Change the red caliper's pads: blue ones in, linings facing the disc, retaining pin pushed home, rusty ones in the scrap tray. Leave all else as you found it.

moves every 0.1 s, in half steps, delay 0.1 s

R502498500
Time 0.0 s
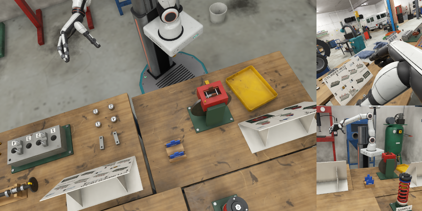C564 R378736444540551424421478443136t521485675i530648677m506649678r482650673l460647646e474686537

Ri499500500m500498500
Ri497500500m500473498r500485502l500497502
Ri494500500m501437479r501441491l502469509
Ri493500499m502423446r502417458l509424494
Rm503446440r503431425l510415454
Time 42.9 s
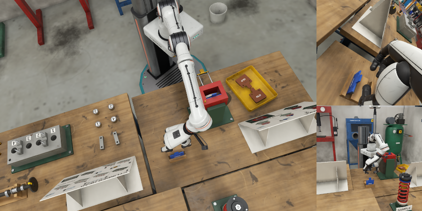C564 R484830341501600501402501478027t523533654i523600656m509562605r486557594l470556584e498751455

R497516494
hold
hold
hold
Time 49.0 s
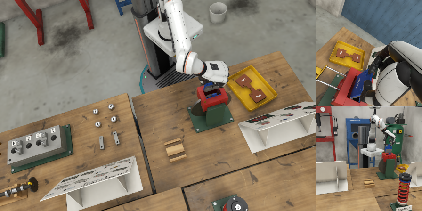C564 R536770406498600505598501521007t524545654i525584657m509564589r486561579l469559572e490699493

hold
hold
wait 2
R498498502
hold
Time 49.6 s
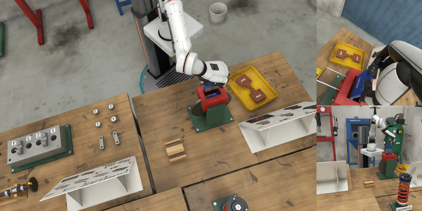C564 R536770406498600505598500521007t524545654i525584657m509564589r486561579l469559572e490699493

hold
hold
R498506504498500496500
R497516508495500492500
R495526511495500494500
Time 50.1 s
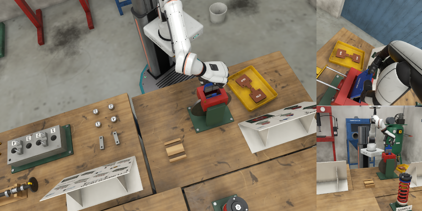C564 R536772407501600504598498521007t524545654i525584657m509564589r486561579l469559572e489698494

R495530512496500496500
R495534514
R495532514
R497534510496500498500
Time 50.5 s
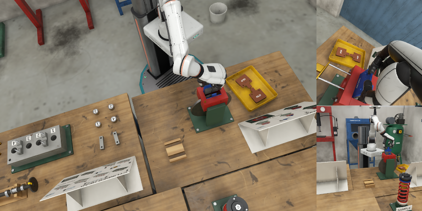C564 R535780409502600502598497521007t524545654i525584657m509564589r486561579l469559572e489697496

R496540504494500499500
R498544502494500499500
R498544502494500499500
R498528502
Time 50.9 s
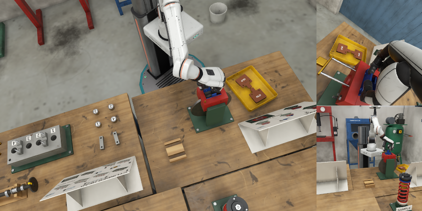C564 R535790409503600498598497522007t524545654i525584657m509564589r486561579l469559572e489697496

R498514504
hold
hold
hold
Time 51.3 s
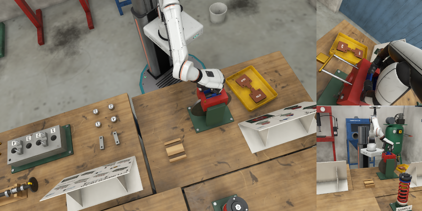C564 R535792409504600497598497521007t524545654i526584657m509564589r486561579l469559572e489697496

R500500502t501507497i501492496
R500498502t500501500i500499500
Rt500499500i500501500
R498496502t500499500i500502500
R498494502t500498500i500502500
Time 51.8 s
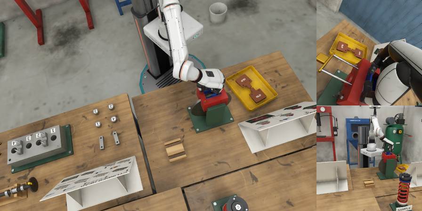C564 R535792409504600497598497522010t524543655i525586657m509564589r486561579l469559572e489697496

R498492502t500498500i500502500
R498488502t500491502i499510499m500498506r500498505l501498505
R499484506496500498500t499489501i498513499m500497510l500498504
R497478514492500499500t499493499m500497511r500498510l501498508
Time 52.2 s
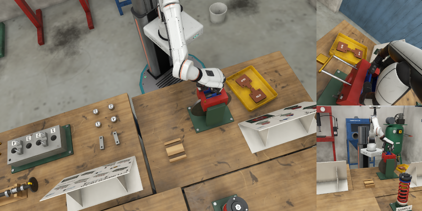C564 R535791409504600497598497522019t524537656i525593657m509563593r486560582l469558575e489697497

R492476527488500499500m500500509r500498507l500499505
R486482545482500498500t500500499m500501506r500500505
R482490562480498496500r500500503l500500502
R479498576482498496500m500500502r500500503l501500502
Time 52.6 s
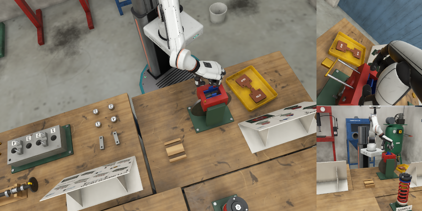C564 R532787418506598484597498522027t523533654i523600656m509562604r486558591l469556581e486690513

R478504586484498497500l501500502
R476510591484498497500r500499502l501500502
R476516587482498498500l500500502
R481520572482498498500
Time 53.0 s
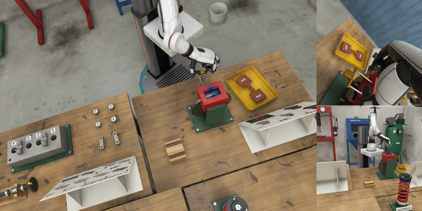C564 R528789436508595469597499523027t523533654i523600656m509562605r486557594l470556584e483685537

R485520558482498498500
R491516535486500497500
R494510517490500499500
R496504504l501499500
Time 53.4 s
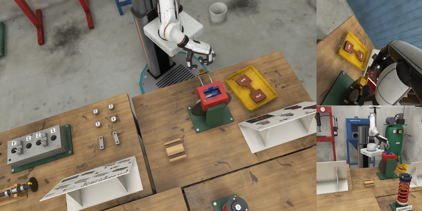C564 R526792444510590458597500523027t523533654i523600656m509562605r486557594l469556584e483686550

R500502502500500500500
R500500500500500500500
hold
R500500500t500505500i500497500
R502506498t501507500i501495500
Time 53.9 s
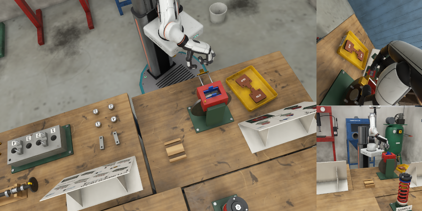C564 R526792444510590457597500524027t523533654i523600656m509562605r486557594l470555584e482686551

R501512494
R503520488i501495500
R503526484i500495500
R503526486t500501500i500495500
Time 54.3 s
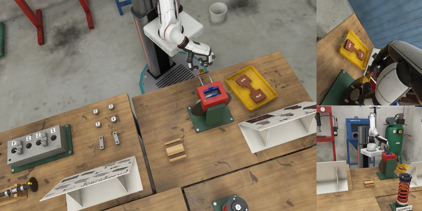C564 R526796442510590457597500524017t524540654i524594656m509562605r486557594l470555584e483686546

R501526490t500502500i500495500
R502520496t500503500i501495500
R500512500t500503500i501495500
Rt500503500i501495500
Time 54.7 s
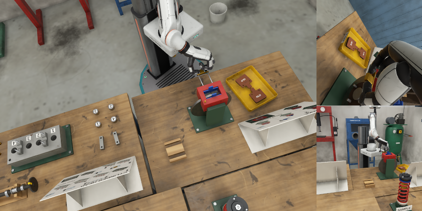C564 R527801440510590458597500524011t524542654i525588657m509562605r486557594l470555584e483686542

Rt500503500i500495500
Rt500499500i500495500
R500500500t500501499i500498499
Rt501508497i501493496m500500497r500501497l500501498
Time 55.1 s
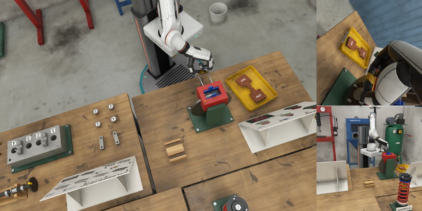C564 R527801440510590457597500524008t524542655i525583657m509562605r486557594l470555584e483686542

Rt501514495i502489494m500499495r500500496l501500496
Rt502515494i503487493r500500496l501501496
R500500498t502515494i503486493m500500495r500500496l501501496
Rm500500495r500500496l501501496
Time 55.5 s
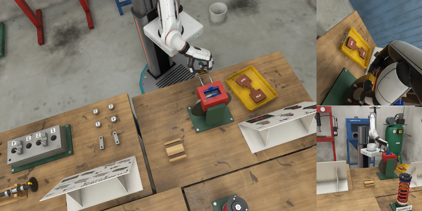C564 R527801440510590457597500524005t525545654i526583656m509561600r486557590l470556580e483686542

Rr500500496
Rm500500496r500501496l500501497
Rm500500496r499501496l500501497
R500498498
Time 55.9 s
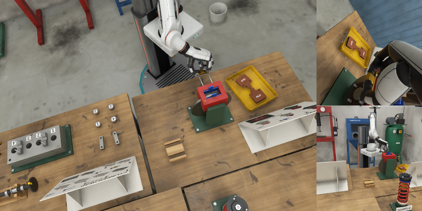C564 R527801440510590457597500524005t525546654i526583656m509561594r487557585l470557576e483685542

R501496492m500501497r499501497l500501497
R505494484
R508494475
R511494465m500502498r500502498l500501499
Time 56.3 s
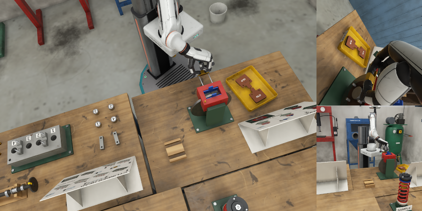C564 R527801437510590457597500524005t525546654i526583656m509562591r486558581l469559573e483685540

R512498457
R512498455
R512498453r500502499
R512496457
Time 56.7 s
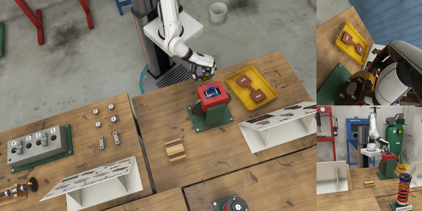C564 R530800426510590458597500524006t525546654i526583656m509564589r486560579l469560572e484686529

R511498463
R508498473
R505498484
R501498492
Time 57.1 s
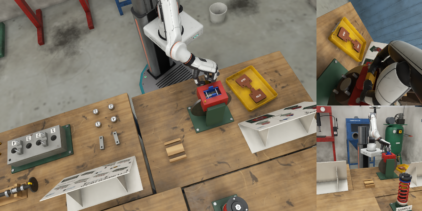C564 R532800420510590458597500524006t525546654i526583656m509564589r486561579l469560572e485687524

hold
hold
Rt500507498i500493497
R500496498t500500501i500499500
Rt500499500i500501500
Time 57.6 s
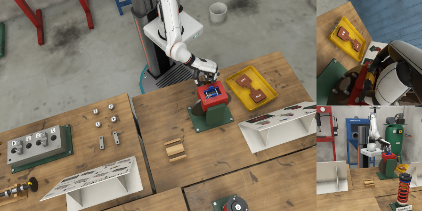C564 R532800420510590457597500524006t525545654i526583656m509564589r486561579l469560572e485687523

R500496500t500499500i500501500
R498496502t500498499i500502499
R498494504t500498499i500502499
R498488504t499491501i499511500m500499506r500498505l501498504
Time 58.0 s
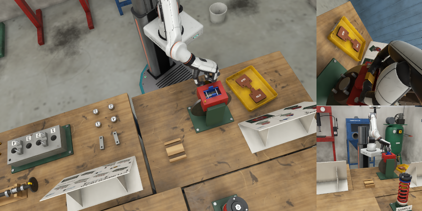C564 R532799420510590457597500524010t525543654i526585656m509564589r486561579l469560572e485687524

R497480508t498488503i498516500m500499508l500498504
R493462517t495485513i496518510m500500508r500497510l501497508
R491446529t496488517i497511513m500500508r500499506l500499505
R488434541t496494511m500499507r499500505l500500504
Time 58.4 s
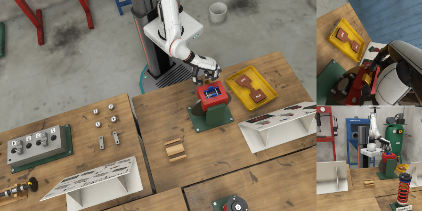C564 R531793422510590457597500524034t522528663i523604663m509563598r486558587l469556579e484686531

R486424549t498500501i499503505m499499506r500500503l500500502
R485426554t499501498r500499504l501500502
R484432550t499500499r500500503l501500502
R489448537t502498500m500500501r500499502l501500502
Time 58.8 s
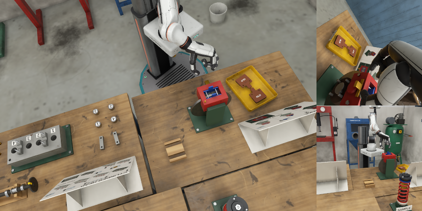C564 R528777433510589456597500524039t519525669i521609670m508562605r486557592l469556582e482686549

R494468523
R497486510t502499500l500499501
Rl500499501
hold
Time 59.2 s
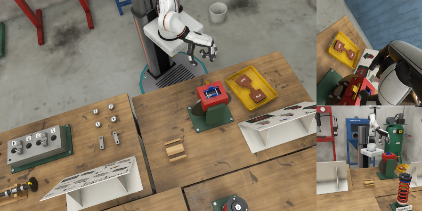C564 R527771438510590457597500524040t521524669i521609671m508562606r486557594l470556584e482687553

hold
hold
hold
hold
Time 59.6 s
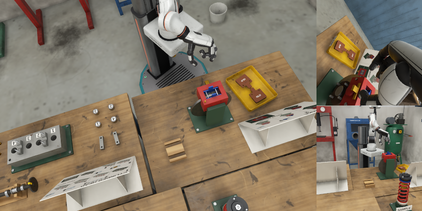C564 R527771438510590457597500524040t521524669i521609671m508562606r486557594l469555584e482686553

hold
hold
hold
hold
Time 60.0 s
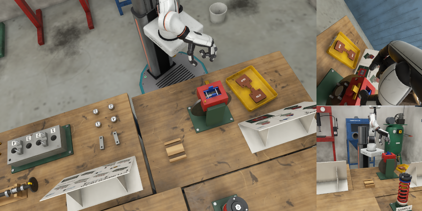C564 R527771438510590457597500524040t521524669i521609671m508562606r486557594l469555584e482686553

hold
hold
hold
hold
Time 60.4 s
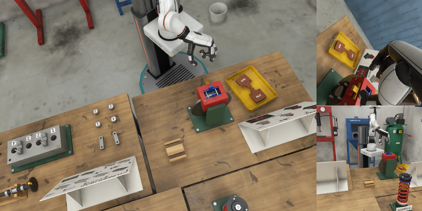C564 R527771438510590457597500524040t521524669i521609671m508562606r486557594l469555584e482686553

done
